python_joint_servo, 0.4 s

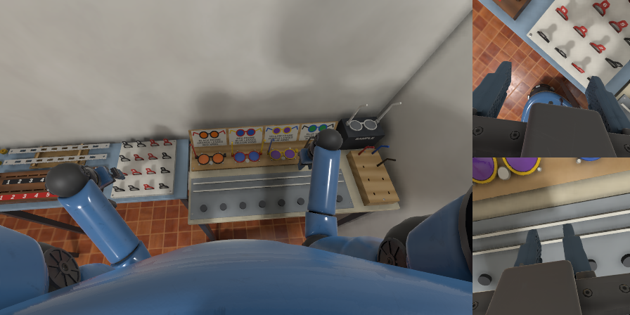R joints 14 1 107 2 -102 -14, 450 -302 90, 11 1 -99, 1 -100 0, 30. L joints 33 -8 137 0 -106 -1, 369 399 211, 32 20 -93, 53 -85 0, 94. Torso joints 755. Base. Camera 94 -4 856, 47 -3 -88, -6 -100 0
right.servo_j([0.248, 0.014, 1.866, 0.033, -1.772, -0.248])
right.gripper.move(0.030)
left.servo_j([0.568, -0.138, 2.384, 0.004, -1.857, -0.009])
left.gripper.move(0.094)
torso.move(0.755)
base.move(0.000, 0.000, 0.000)

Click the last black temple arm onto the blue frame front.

right.servo_j([0.525, 0.045, 1.820, 0.055, -1.768, -0.520])
